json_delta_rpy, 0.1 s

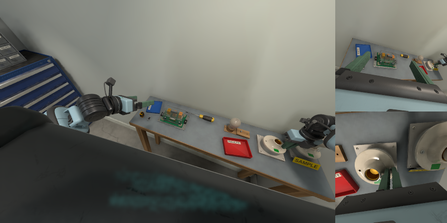R 508 -514 64, -2 1 -100, 6 -100 -1, 8. L 419 246 280, 80 -39 -45, -30 -91 28, 110. Base. Camera 85 22 640, 63 19 -75, 29 -96 0

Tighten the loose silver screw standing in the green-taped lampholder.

{"right": {"position": {"x": 0.9, "y": -1.1, "z": 0.0}, "rotation": {"roll": 0.1, "pitch": 0.1, "yaw": 11.7}, "grip": 0.21}}
